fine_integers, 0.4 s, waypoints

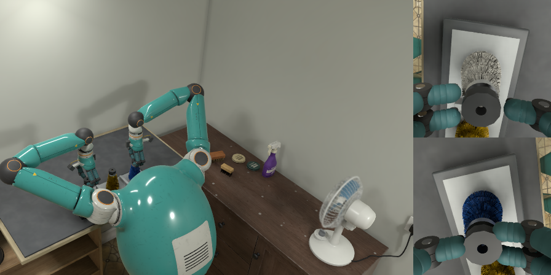R 318 -88 147, 0 0 -100, -99 17 0, 22, tips 0 -21 129, 12 17 130, -12 19 131. L 320 153 147, 0 -1 -100, 100 7 0, 35, tips 0 27 129, 12 -25 131, -12 -25 130. Base. Camera -915 769 1323, 57 -61 -56, -67 -73 11
31797,-8811,14680,-20190,24027,-48,2202,0,-2140,12936,1152,1677,13040,-1151,1866,13086,32013,15254,14718,21311,22955,-60,3508,0,2679,12916,1152,-2529,13090,-1151,-2550,13048,0,0,0

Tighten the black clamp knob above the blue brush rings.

31883,-8863,14680,-7126,30560,-137,705,0,-1827,12832,1152,1286,12939,-1151,1573,12986,32031,15362,14657,8369,30243,-49,2739,0,2179,12916,1152,-2030,13090,-1151,-1650,13048,-1,22,1
